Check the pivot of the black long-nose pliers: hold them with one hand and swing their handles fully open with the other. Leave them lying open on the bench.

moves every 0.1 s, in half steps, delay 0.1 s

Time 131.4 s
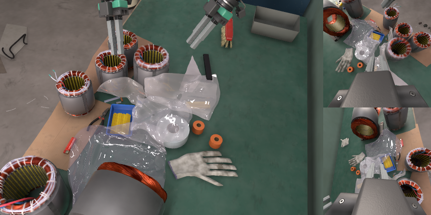C551 R476641412514577438415541532014e487573504 L529640426447581474456500590015e601566482

R583494528489434520500
R585496532488434519500
R584496534487436517500
R582498538485436518500
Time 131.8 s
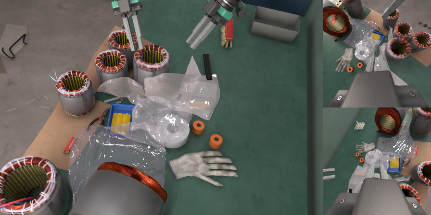C551 R492640418530576442405529488014e485572510 L529640426447581475456500590015e601566482

R582498543484434516500
R583500547484434516500
R582500550485434513500
R579500554484434512500
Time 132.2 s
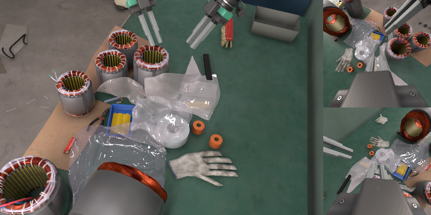C551 R506639426544574449415516450014e480570514 L529640426447581475456500590015e601566482

R577502557481434511500
R574502561481434511500
R564502555482440508500
R549500545487452505500
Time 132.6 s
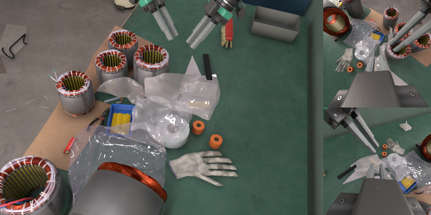C551 R519640436557572461440504420014e474570515 L529640426447581474456500590015e601566482

R531500530492470502500
R516500516497484502500
hold
hold
